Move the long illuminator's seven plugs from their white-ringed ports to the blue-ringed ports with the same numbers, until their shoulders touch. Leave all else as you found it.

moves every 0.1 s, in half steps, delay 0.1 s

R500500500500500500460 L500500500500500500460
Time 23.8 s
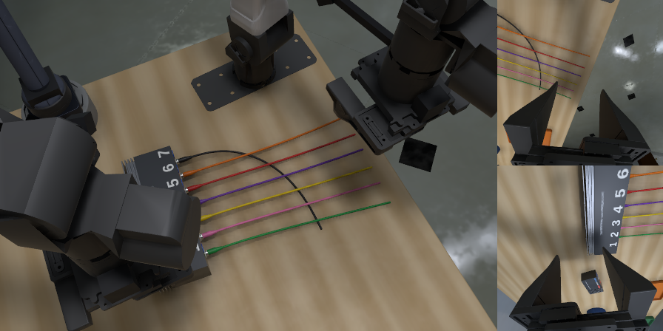C564 R454637291498600502587501549075 L528636339498600499587502549075

R508498502503500490460 L495502493495508502460
R523494508510498478460 L486504480489520503460
R532492516515498465460 L474506469482534504473
R539484524520498452467 L465506457476548505500
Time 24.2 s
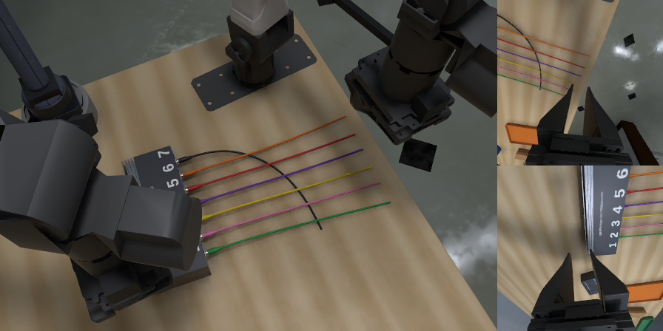C564 R454638291500600503587499549023 L528636338498600499588503547016

R542472528523500442500 L454504451473556508500
R542466531525502439500 L451502449471560507500
R544464532525502439500 L452502447473560508500
R545468534526502441500 L449504448473560508500
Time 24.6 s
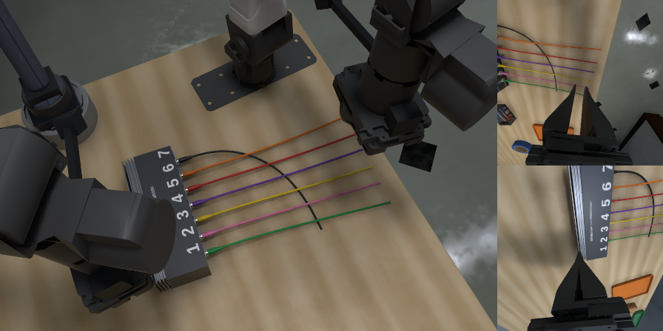C564 R456638295517598512585479548000 L522636332494599490596508526016

R542472535525500443500 L449504448473560508500
R541472537527500444500 L450506446473560508500
R538470535525500443500 L449506448471562507500
R537468532526500441500 L449504448471562507500
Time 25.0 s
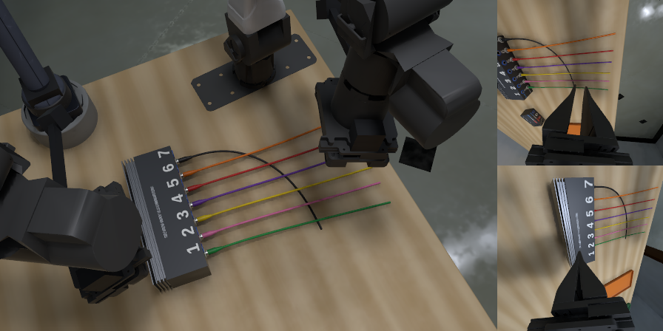C564 R458638300538589523578455544000 L515637325487598483599513496016

R532468532525502443500 L448510450474562510500
R529470530525502448500 L448518450477562512500
R522472526521500454500 L446522449477562512500
R517476523519500462500 L445522451478562511500
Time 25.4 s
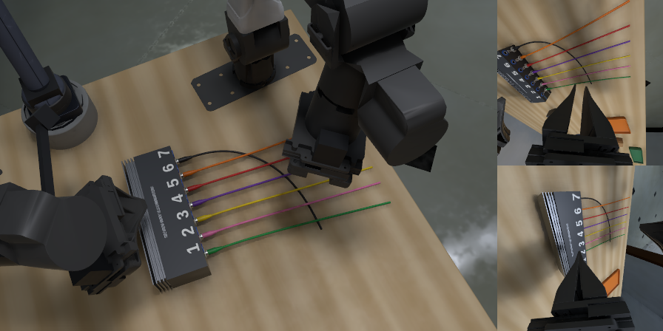C564 R459638304552580531569439539000 L510638320480595478595514473016

R511478518 L445524451478562511500
R505482512 L445522451478562511500
R501484507508502486500 L448522450477560512500
L447522452477560512500
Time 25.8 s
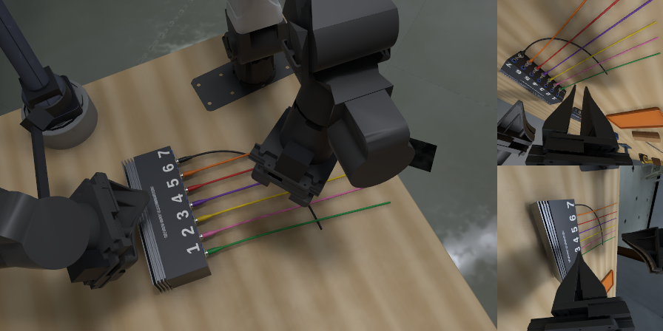C564 R460638306560572535563431536000 L502640313470592476583513445016

L451520452476556510500
L458514453477552508500
L464508454478546506500
L468504455478540506500
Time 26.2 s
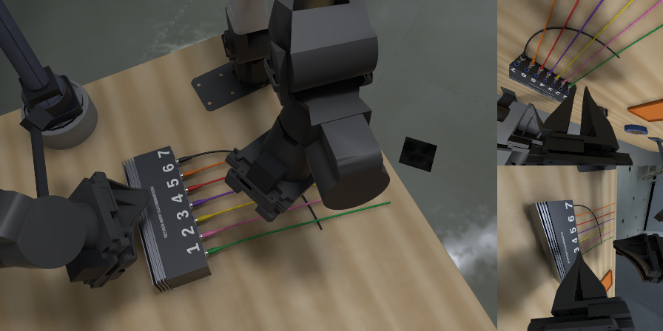C564 R460638306561571535562430535000 L497641307462589475568509428016

L467504452478540506500
L461504448475546507500
L454506444474550509500
L451506440474554509500
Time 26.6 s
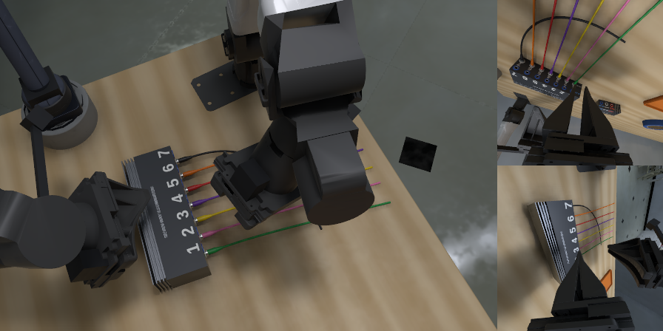C564 R460638306561571535562430535000 L494643304457587476557506418016

L454506444477550508500
L461504451480542507500
L467504461483532506500
L474502469
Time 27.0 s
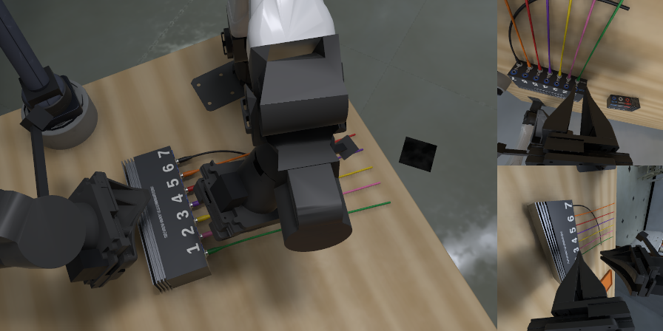C564 R460638306561571535562430535000 L489645299451585480540502408016

L480500475491516504500
hold
hold
hold
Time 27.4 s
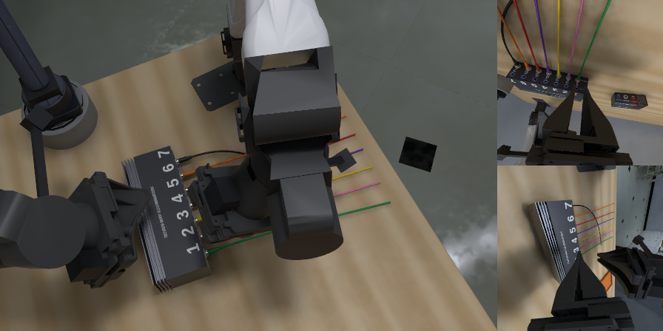C564 R460638306561571535562430535000 L487646298449584481535500406016

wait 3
R498508499501494494500 L485496487493502505500
R499530497498488492500 L478498490492500507500
R497548496495486493500 L467504486489500508500
R497562498497486494500 L457516487487498507500
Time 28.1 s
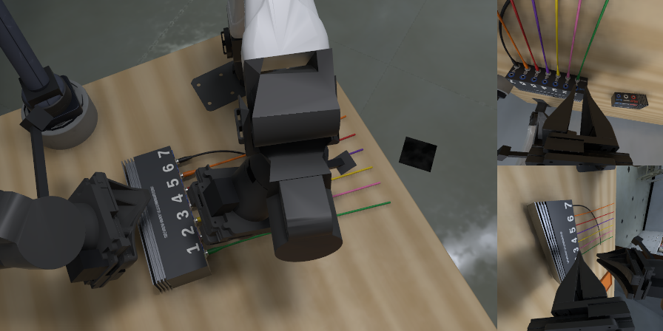C564 R460638306561571535561429535000 L487646297449584481534499406016

R495568502497488498500 L455532491491498504500
R494562503500490500500 L459544488493498501500
R495550502 L465544485496498500500
R498538503501494498500 L469544485
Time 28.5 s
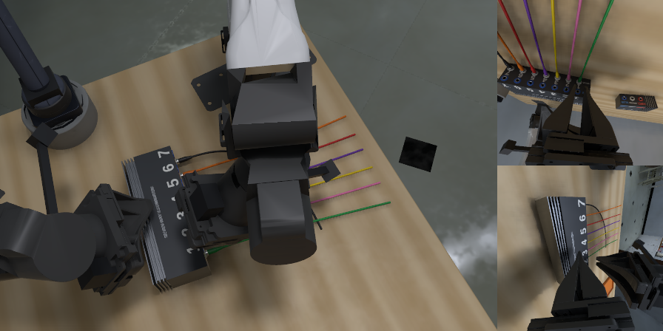C564 R459646306560572536560430540000 L481651297448583479533497406016

R496532503 L476546489
R495528502502496501500 L481552496502498497500
R487532502501498507500 L488550505506498497500
R478538502497500514500 L494540506
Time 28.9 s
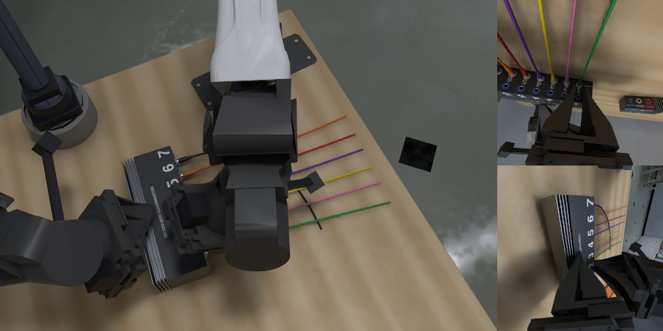C564 R459649306560571537559430540000 L477655295447582478533496406016

R464550498494502522500 L497530505506498497500
R449566497492502530500
R436582491492504539500
R421598490490504547500
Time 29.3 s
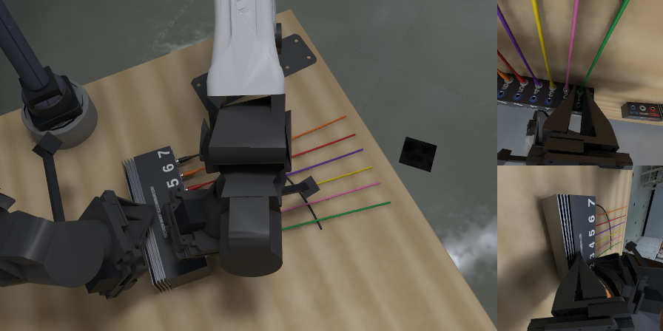C564 R459650306559572537559430541000 L477658295448582479533497406016

R404612487487504555500
R386626486485504563500
R368638485482504573500
R351652483482504581500
R335662483478504588500
R317672479476504596500
R298682480475504605500
R281690477471502612500
R281688477471502612500
hold
hold
R500500500500500500500 L500500500500500500500
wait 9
R465558492493504524500
R442592488487506539500
R415624484483508555500
R385654481481508570500
R354676478477508586500
R328694474473508597500
R324698474472508599500
R326690475
hold
hold
L497500501500502500484
L496498503
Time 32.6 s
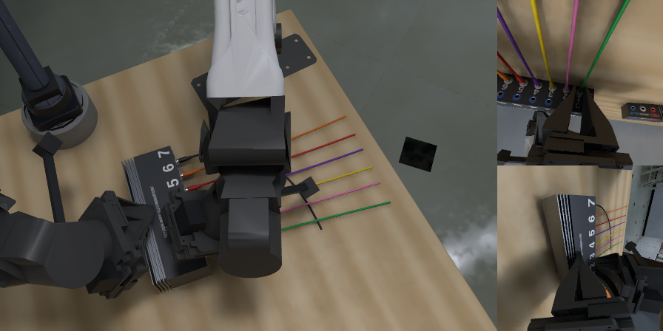C564 R458652306557574536562433541000 L477658295448582479533496406007

L495498504
L494498506
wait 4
L527506522507496488500
L554514535513492477500
L564516541515490474500
L565516544515492474500
L557514541513494477500
L548508534509498484500
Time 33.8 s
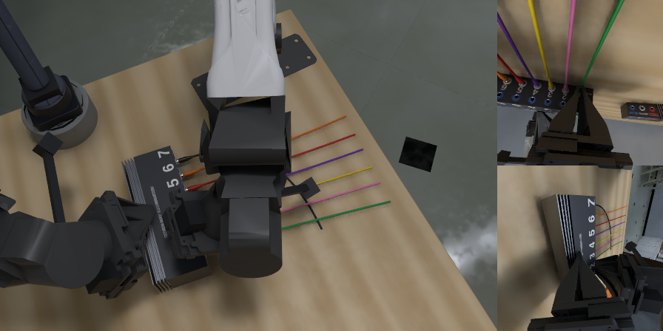C564 R458652306557574536562433540000 L478658295449583479533496406005

L534492517502502492500
L517478498494506503500
L509470489489508508500
L507464479483506509500
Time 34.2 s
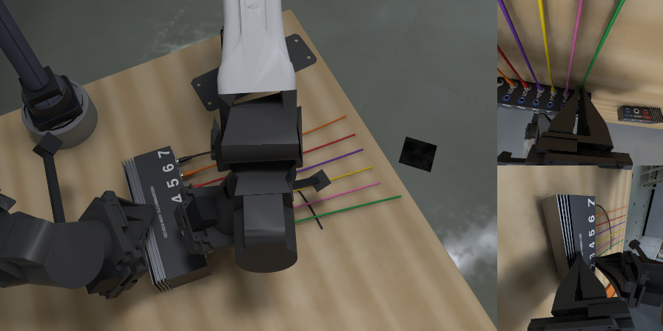C564 R458652306557574536562433540000 L482658297451585479534497406005

L505464475483504509500
L503466479
hold
hold
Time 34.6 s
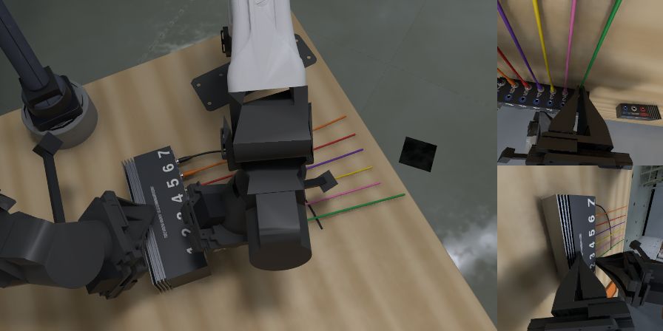C564 R458652306557574536562433540000 L483657296449583478533495406005

L488478498499502506500
L480478507505502507500
L477472508508502507500
L479466504508500507500
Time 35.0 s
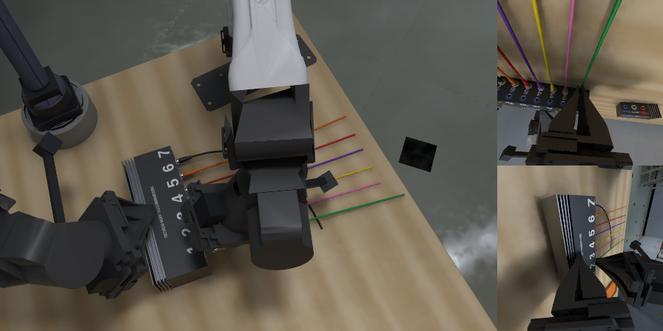C564 R458652306557574536562433540000 L483656297448583478533496406005

L480464498505500507500
L482464495
L483470493501500507500
hold
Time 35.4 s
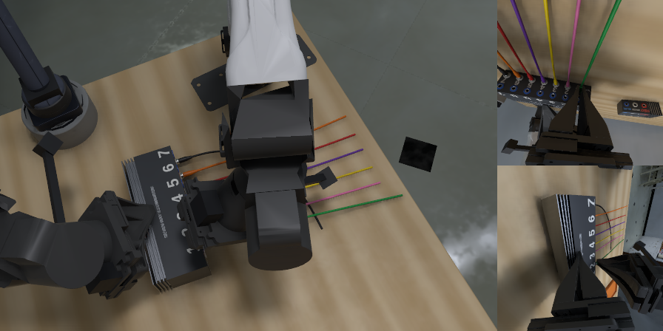C564 R458652306557574536562433540000 L482654297448583480533498405005

L486480497
hold
hold
L487484495
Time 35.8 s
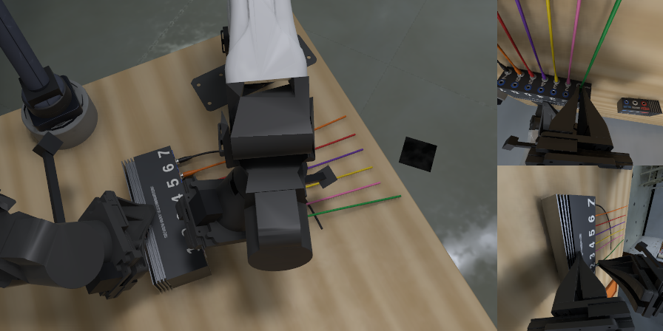C564 R458652306557574536562433540000 L482653297447583481533499405005

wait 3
L492490489497498501500
L496494486495496497500
L497496485
L497496485
hold
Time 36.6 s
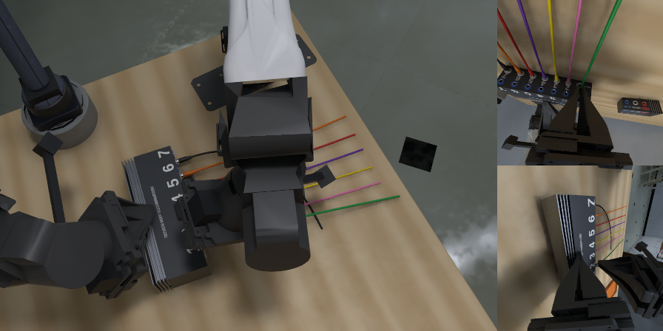C564 R458652306557574536562433540000 L481652296447583481533499406005

hold
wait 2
L492496498501496503500
L487494502503494506500
L485492503504494509500
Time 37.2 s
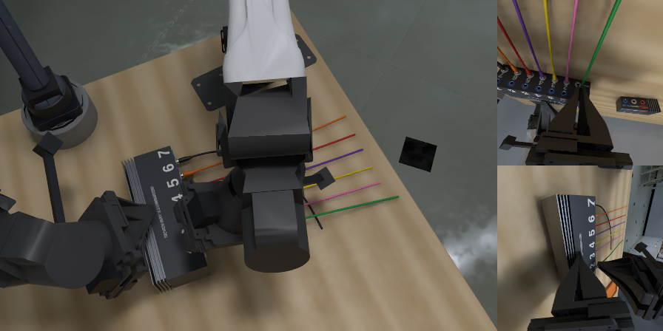C564 R458652306557574536562433540000 L481652296447583480534498406005

L485492503
L480490503501498510500
L478490499499500511500
L475488491493502508500
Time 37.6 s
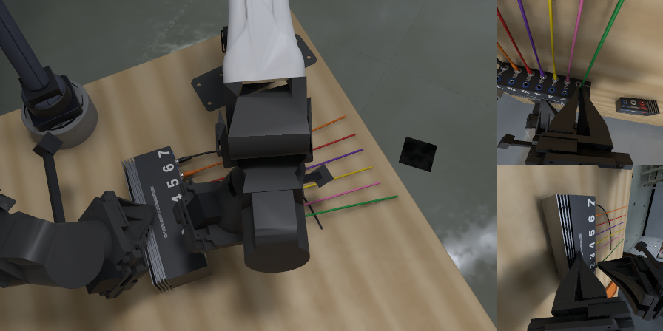C564 R458652306557574536562433540000 L481652296447582480536500407005

L472486480487506507500
L458478476480512512500
L442472472475518516500
L440470473474520518500
L440470473
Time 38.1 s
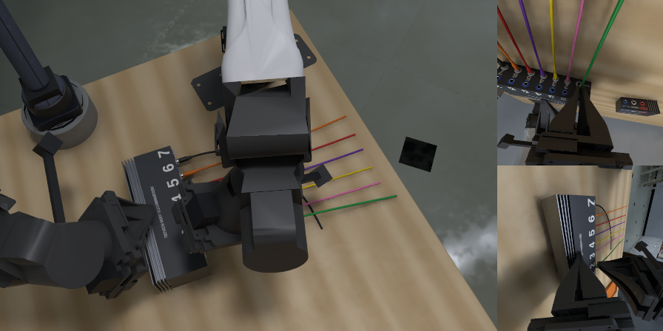C564 R458652306557574536562433540000 L480652296447582479536499407005

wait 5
L461480483485510514500
L481490489493506508500
L499496497496504500500
L515500502497504496500
L520500502497504494500
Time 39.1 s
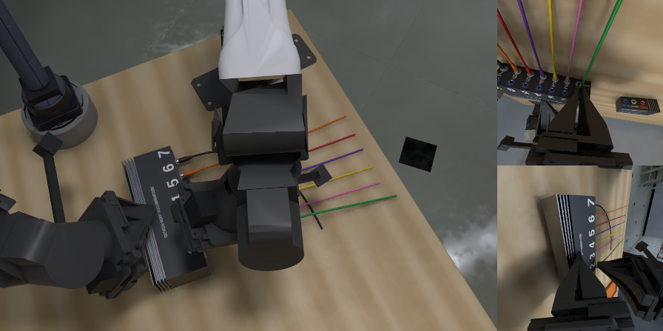C564 R458652306557574536562433540000 L480652296448583479535498406005

hold
L515500502
hold
hold
